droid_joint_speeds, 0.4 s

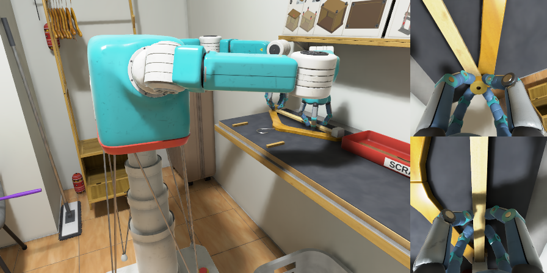R joints 78 46 -66 82 -95 89 -86, 544 -203 39, 2 3 -100, 73 -69 0, 23, tips 0 -17 122, 19 0 122, 0 19 122, -17 0 122. L joints 92 16 -73 57 -91 89 -99, 537 9 50, -1 0 -100, -93 -38 1, 19, tips 0 16 122, 16 0 122, 0 -16 123, -16 0 123. Torso joints 384. Base. Camera -103 -923 366, 32 87 -37, 93 -36 -5

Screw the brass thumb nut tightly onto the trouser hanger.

[0.01, 0.00, 0.00, -0.01, 0.01, 0.01, -0.01, 0.76, -0.003, -0.051, 0.024, 0.067, 0.012, 0.034, -0.015, 0.057, 0.023, -0.051, 0.015, 0.019, 0.01, 0.00, 0.00, -0.01, 0.01, 0.01, 0.01, 0.79, 0.000, 0.058, 0.028, 0.081, 0.000, 0.048, 0.000, -0.085, 0.049, -0.085, 0.000, 0.049, 0.000, 0.000, 0.000, 0.000]
